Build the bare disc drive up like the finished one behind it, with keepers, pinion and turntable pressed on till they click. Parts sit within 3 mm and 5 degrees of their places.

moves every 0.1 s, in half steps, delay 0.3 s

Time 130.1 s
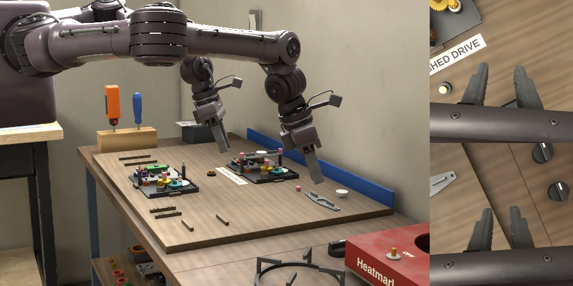C514 R551591550534594503508500400020e473512498 L500591614534594496488500401030e417506659

B500500535
B500500522
hold
hold
hold
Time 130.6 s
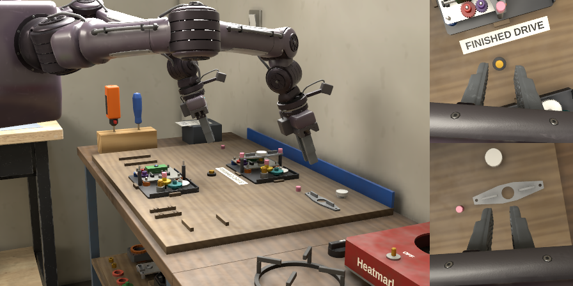C514 R552591581533594508524500403020e484512517 L492591636534594501504500400030e403506666

hold
hold
hold
hold
hold
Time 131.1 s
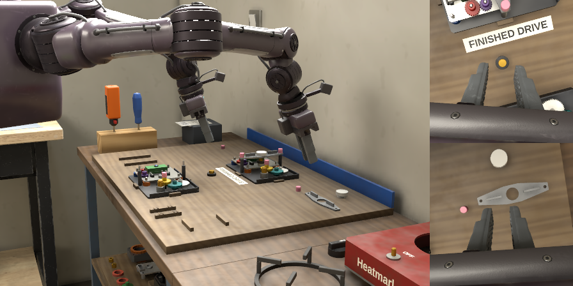C514 R552591580533594508524500403020e484512517 L492591636534594501504500400030e403506666

R498498499500502500500 L496500499500502500500
R500504500499512502500 L499510497501508498500
R501512498500526506500 L501520498500518496500
R503518499500546511500 L501530496498532493500
R504520500499562515500 L503536493499544491497
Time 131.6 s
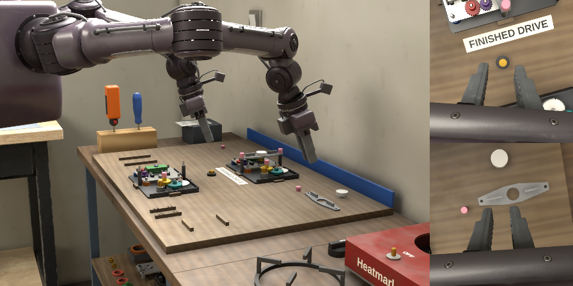C514 R553591580533594508522500403020e484512517 L492592636534594501502500400030e403506666

R504520500500568517500 L503536493499542491500
R503520499504570517500e515504580 L501530492497534492500
R501518498507570515500e510504576 L500522494498524495500
R501514498508572514500e506508575 L498514495500514496500
R500518500510570512500e502518567 L497506497499508497500
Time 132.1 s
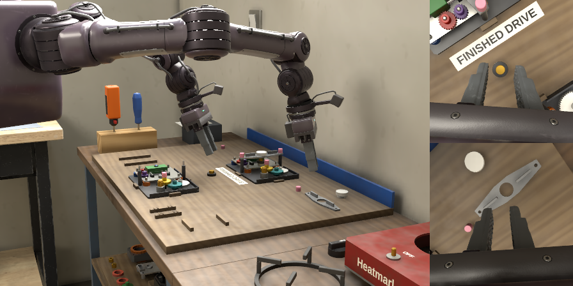C514 R554598580518598493464500407020e489513535 L494602634539591487467500406027e401511671

R501518503511568511497e503530561
R503516503510560508500e500532558
R501518503511548506500e498524546
R499514502507532503500e498520533
R497506501504518501500e498514529
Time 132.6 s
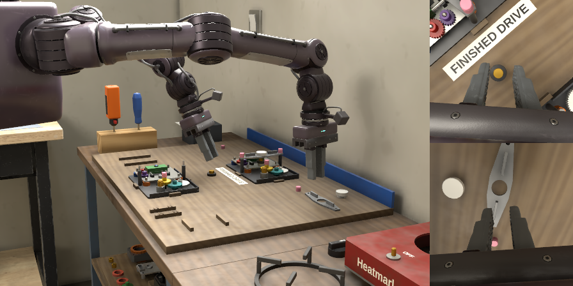C514 R556603581502600496415500448020e490517550 L494604633539591483460500408027e401512671

R496502499502508501500
hold
hold
hold
hold
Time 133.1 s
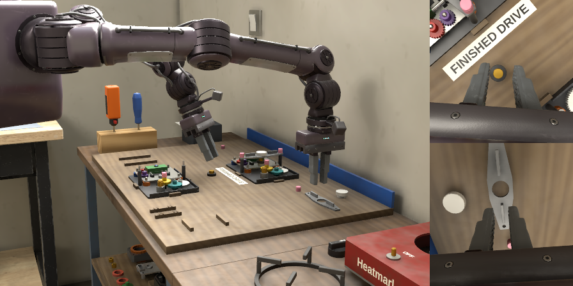C514 R558606581500600500407500463017e490520554 L494604633539591483460500408027e401513671

hold
hold
hold
R488496498
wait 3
L497512503
L496528505500498500500
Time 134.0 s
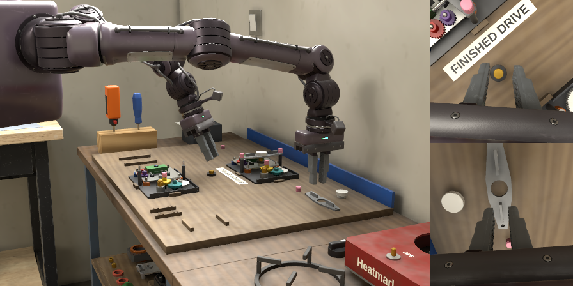C514 R557606581500600500407500463017e490519552 L494604633539591483460500408027e401513671

L497534503
L496534500502500501473
L496526500
L496516499
hold
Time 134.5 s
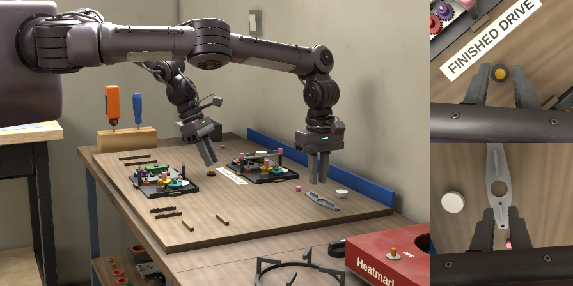C514 R557606581500600500407500463017e490519552 L494610634539591484461500408027e402517670

hold
hold
hold
hold
hold
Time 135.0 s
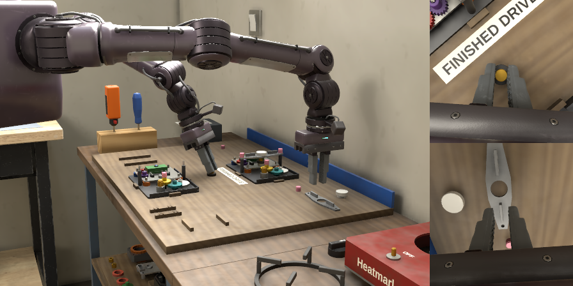C514 R557606581500600500407500463017e490519552 L494614634539591484461500408014e402518670

L496480500
L491460496
L473438486
L451428471
L427440455
L410460445
L404470442
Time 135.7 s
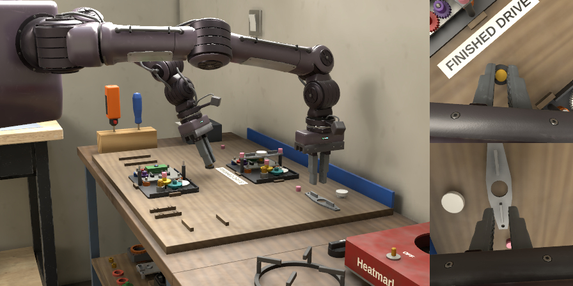C514 R557606581500600500407500463017e490519552 L490604632539591484461501408013e399510674

L408478444e482480514
L424500452e491492507
L444522466e502510501
L468532482e504516501
L488530493498500499500
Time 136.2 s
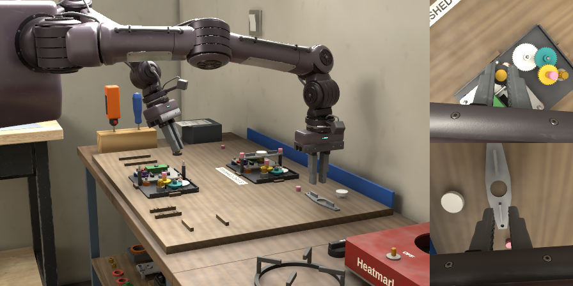C514 R557606581500600500407500463017e490519552 L468594618539591484461501408013e393504680

L494520498
L496512499
L498506499
L497502501
L497500501
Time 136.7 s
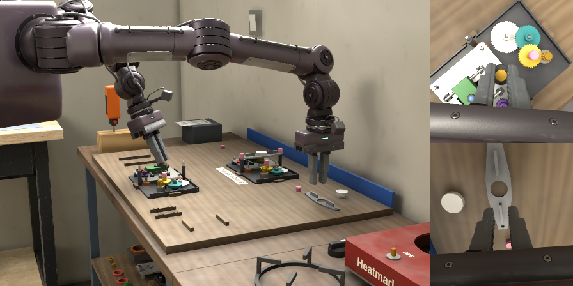C514 R557606581500600500407500463017e490519552 L461601614539591483461500408013e393508680

hold
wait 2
L496502500
L495504502
L497506503
L497508501
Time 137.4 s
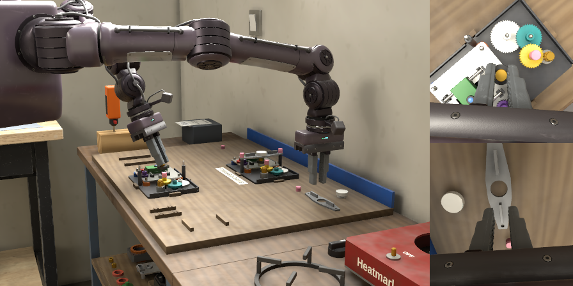C514 R557606581500600500407500463017e490519552 L461602614539591484461500408013e393508680

L497508501
L496508500
L496508500
L498508499
L498508499
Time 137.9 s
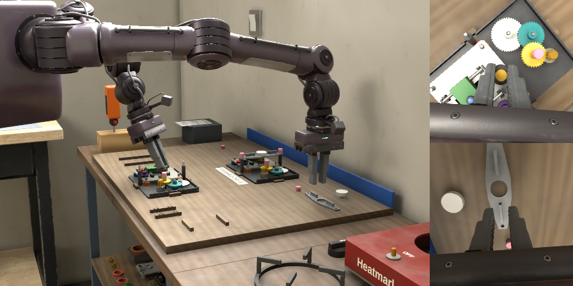C514 R557606581500600500407500463017e490519552 L461604614539591484461500408014e393509680

L497506501
hold
L497504501
hold
hold
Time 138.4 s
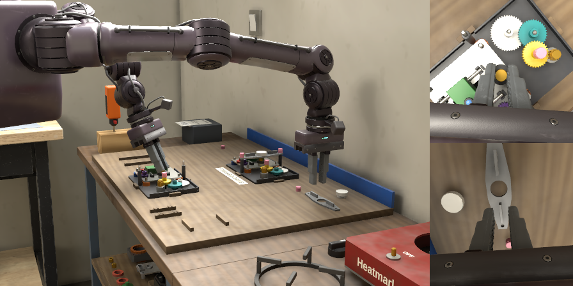C514 R557606581500600500407500463017e490519552 L461607614539590483461500408013e394511680

L496512500
L496520500
L495526502
L495530502
L495532502
hold
L495532502
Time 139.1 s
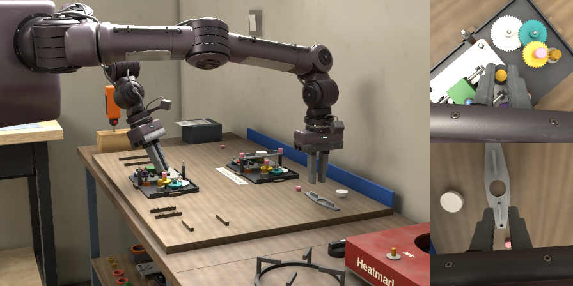C514 R557605581500600500407500463017e490520553 L461607614541590483461500408014e393511680

L495528502
L495514502
L496500500
L496498500
hold
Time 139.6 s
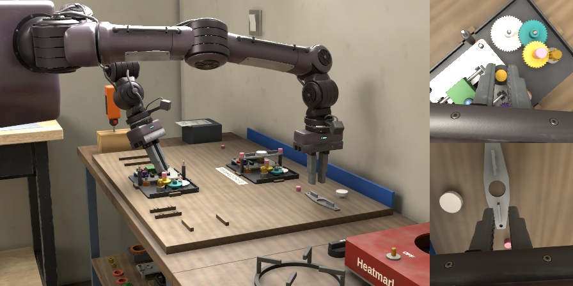C514 R557606581500600500407500463017e490520553 L461607614541590483461500408013e393512680

hold
hold
hold
R493512502 L498498499500500500510
R492528505 L498498499500500500508
